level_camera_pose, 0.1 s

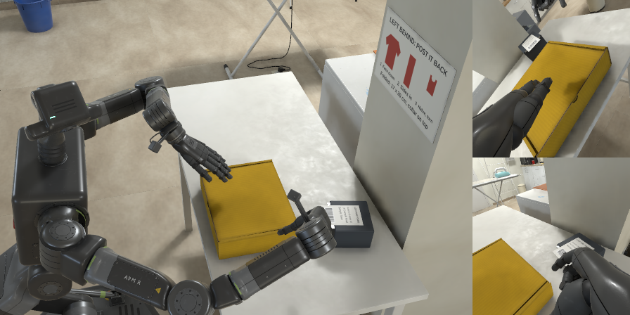R 159 1027 915, -46 75 49, 76 4 65, 60, tips 15 -6 124, 15 94 125, 6 44 74, -10 40 66, -21 39 59. L -125 1062 1125, -7 100 2, -98 -7 20, 30, tips 56 -104 75, 27 -143 96, 4 -153 102, -18 -145 98, -40 -123 86. Base. Camera 1187, 0 66 75, 100 0 0
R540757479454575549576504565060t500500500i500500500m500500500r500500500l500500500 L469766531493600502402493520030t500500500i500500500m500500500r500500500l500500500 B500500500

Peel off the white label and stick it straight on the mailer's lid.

R542757478451567555582514556043t500513500i500487500r500500501 L469765531493600502402493520029l500501500
